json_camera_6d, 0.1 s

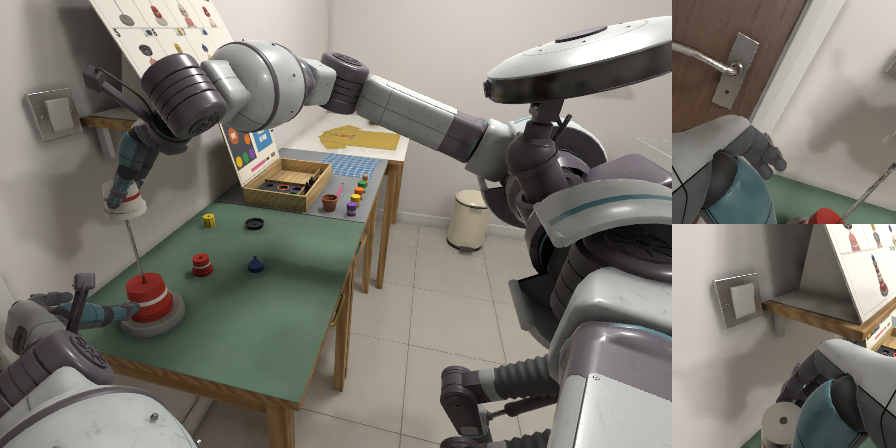R -374 -61 622, -57 78 27, -27 -49 83, 46, tips 22 23 153, 30 88 155, 6 90 155. L -393 134 579, 2 1 100, 100 7 -2, 92, tips 21 -2 153, 30 -114 155, 6 -114 154. Base. Camera 1359, 3 -87 -49
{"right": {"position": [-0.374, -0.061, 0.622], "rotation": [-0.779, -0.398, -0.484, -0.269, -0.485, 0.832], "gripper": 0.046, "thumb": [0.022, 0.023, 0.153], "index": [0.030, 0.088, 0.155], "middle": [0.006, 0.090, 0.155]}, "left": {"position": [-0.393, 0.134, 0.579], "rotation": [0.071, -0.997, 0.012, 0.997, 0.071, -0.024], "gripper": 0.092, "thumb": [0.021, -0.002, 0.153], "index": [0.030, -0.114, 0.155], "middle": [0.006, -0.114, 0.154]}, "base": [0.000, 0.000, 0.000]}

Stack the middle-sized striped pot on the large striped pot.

{"right": {"position": [-0.382, -0.034, 0.637], "rotation": [-0.772, -0.403, -0.491, -0.279, -0.479, 0.832], "gripper": 0.032, "thumb": [0.025, 0.051, 0.146], "index": [0.030, 0.071, 0.150], "middle": [0.006, 0.080, 0.152]}, "left": {"position": [-0.393, 0.134, 0.579], "rotation": [0.071, -0.997, 0.013, 0.997, 0.071, -0.024], "gripper": 0.091, "thumb": [0.021, -0.003, 0.153], "index": [0.030, -0.113, 0.155], "middle": [0.006, -0.114, 0.154]}, "base": [0.000, 0.000, 0.000]}
